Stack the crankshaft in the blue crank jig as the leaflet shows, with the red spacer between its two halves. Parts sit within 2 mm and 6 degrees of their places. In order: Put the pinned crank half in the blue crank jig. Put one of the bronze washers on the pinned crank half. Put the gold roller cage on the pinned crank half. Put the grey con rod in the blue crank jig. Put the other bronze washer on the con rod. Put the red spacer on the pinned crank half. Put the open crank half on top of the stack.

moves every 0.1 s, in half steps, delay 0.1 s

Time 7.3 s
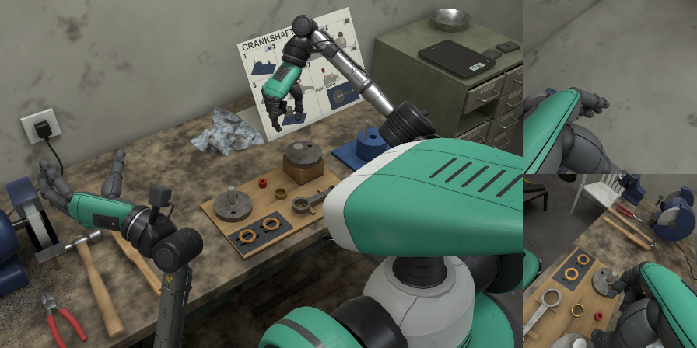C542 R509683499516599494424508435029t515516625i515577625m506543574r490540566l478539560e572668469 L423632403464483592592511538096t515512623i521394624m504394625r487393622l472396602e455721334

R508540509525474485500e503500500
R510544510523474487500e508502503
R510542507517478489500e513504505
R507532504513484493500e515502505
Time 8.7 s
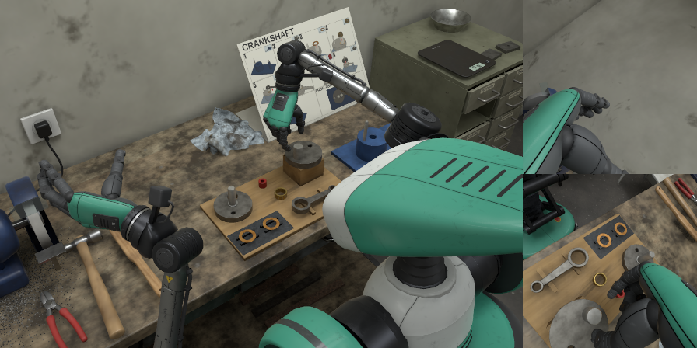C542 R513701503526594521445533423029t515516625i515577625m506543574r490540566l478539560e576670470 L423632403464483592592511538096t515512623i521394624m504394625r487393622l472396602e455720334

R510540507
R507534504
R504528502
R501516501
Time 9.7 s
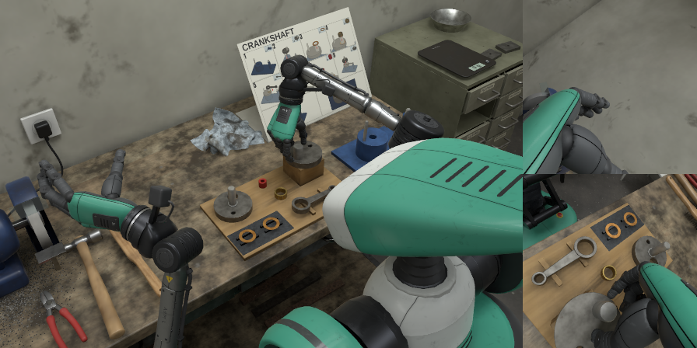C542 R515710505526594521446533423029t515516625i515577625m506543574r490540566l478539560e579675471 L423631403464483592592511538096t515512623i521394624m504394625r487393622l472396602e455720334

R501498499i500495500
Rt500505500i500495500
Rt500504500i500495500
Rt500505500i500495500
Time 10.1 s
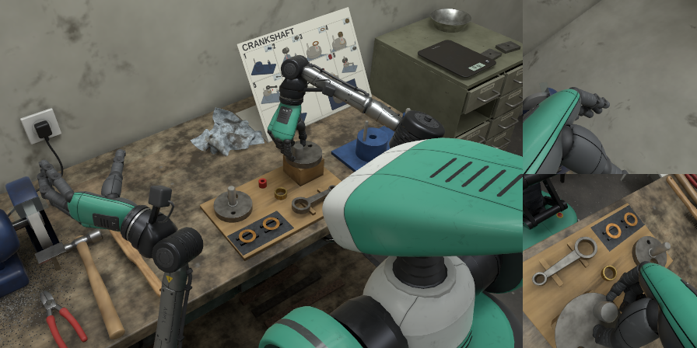C542 R515710505526594522446533422020t515522625i515572626m506543574r490540566l478539560e579676471 L423632403464483592592511538096t515512623i521394624m504394625r487393622l472396602e455721334

Rt499505500i499495500
Rt499505500i499495500
Rt500505500i500499500
Rt501508497i502490497r500500499l500500499
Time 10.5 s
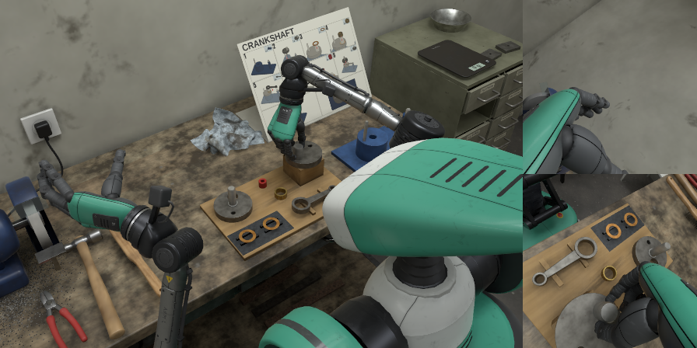C542 R515710505526594521446532422013t515527625i515568626m506543574r490540566l478539560e579676471 L423632403464483592592511538096t515512623i521394624m504394625r487393622l472396602e455721334

Rt502520493i503479493m500500498r500500497l500500497
R501500499t503529488i505469487m501500497l501500497
Rt503530488m501500497r500500497
Rm500500497r500500497l501501498
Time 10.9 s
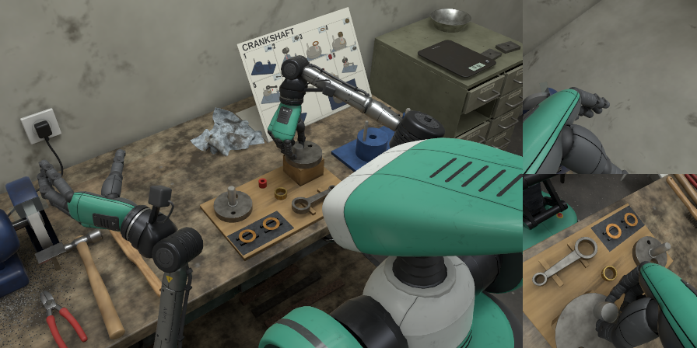C542 R515711505526594521446532422010t514529624i515566625m506543571r490540564l479539557e580676471 L423632403464483592592511538096t515512623i521394624m504394625r487393622l472396602e455721334

Rm500500497l501501498
Rm500500497r500500497l500500498
R500498500501500499500m500500497r500500497l500500498
hold
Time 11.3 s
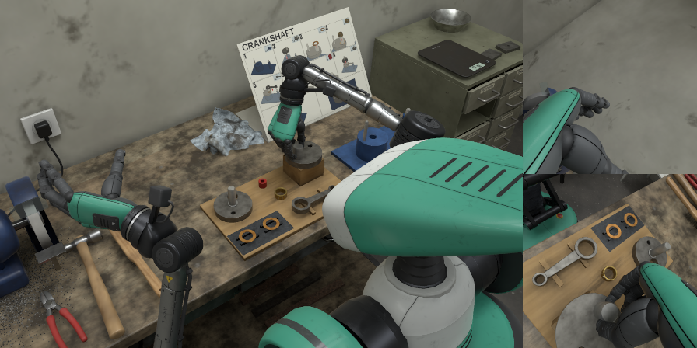C542 R515710505526594521446532422010t514530624i515566625m507543568r490540560l479540555e580676471 L423632403464483592592511538096t515512623i521394624m504394625r487393622l472396602e455720334

Rt504529488m500500497r500501497l500501498
hold
hold
Rm500501498r500501499l500501498
R500496500
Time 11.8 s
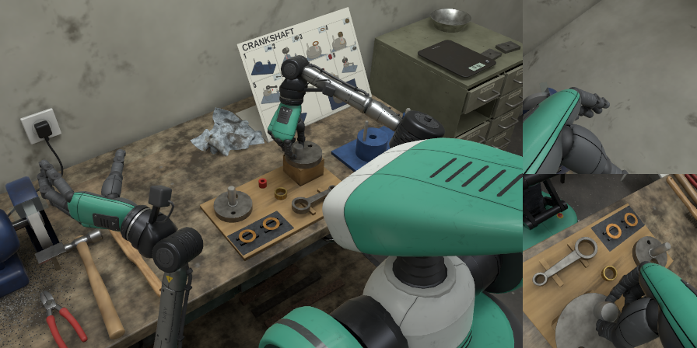C542 R515710505526594521446532422010t515530624i515566625m507543564r490540557l478541552e579676471 L423632403464483592592511538096t515512623i521394624m504394625r487393622l472396602e455720334

hold
Rm500501500r500502499
hold
Rl501498502
hold
Rl501498502
Rl502498502
hold
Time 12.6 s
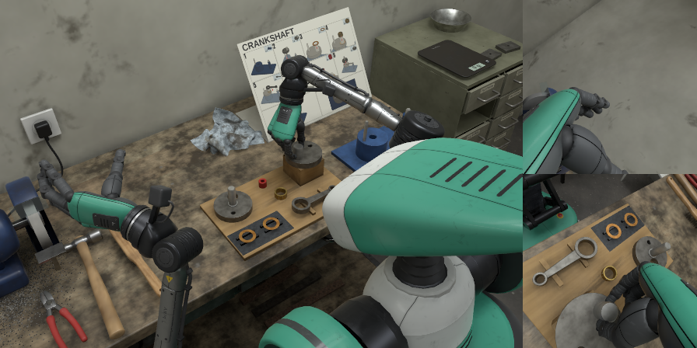C542 R515710505526594521446532422010t515530624i515566625m507545563r490543556l479539553e579676471 L423632403464483592592511538096t515512623i521394624m504394625r487393622l472396602e455720334

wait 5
R501494499
R501490499
R501486499
R500482497
R500474497
R499468496
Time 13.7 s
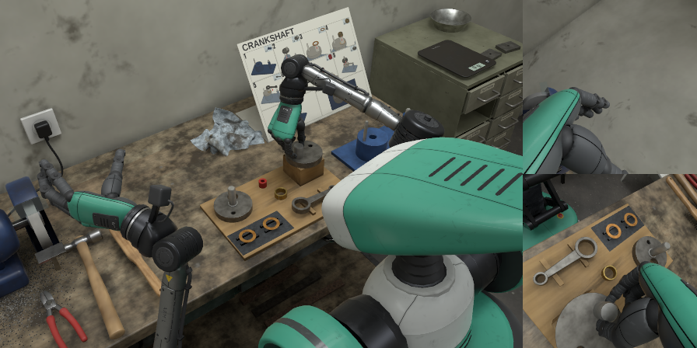C542 R515710505526594521446532422011t515530624i515566625m507545563r490543556l480538554e579675471 L423632404464483592592511538096t515512623i521394624m504394625r487393622l472396602e455721334

R499464496
R497456494
R497456494
R499460493
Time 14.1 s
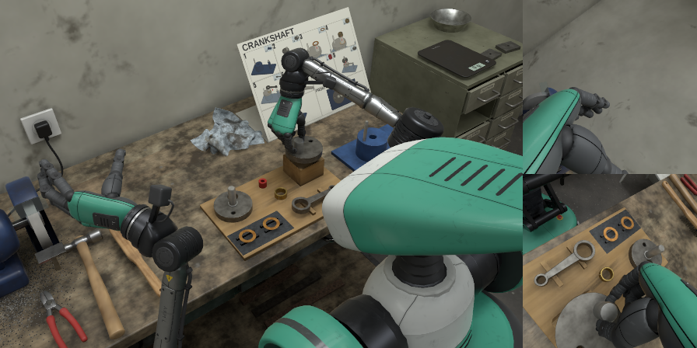C542 R515705505526594521446532422011t515530624i515566625m507545563r490543556l480538554e578673471 L423632404464483592592511538096t515512623i521394624m504394625r487393622l472396602e455720334

R500472494503500497500
R500476497
R500484497
hold
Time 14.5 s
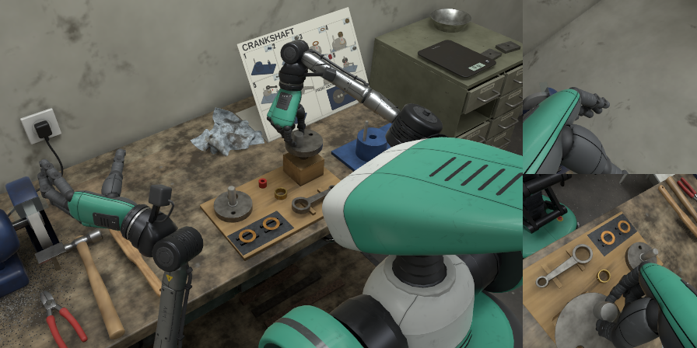C542 R515700505526594521446533422011t515530624i515566625m507545563r490543556l480538554e577670470 L423632404464483592592511538096t515512623i521394624m504394625r487393622l472396602e455720334

hold
hold
R500490494
R502490493
hold
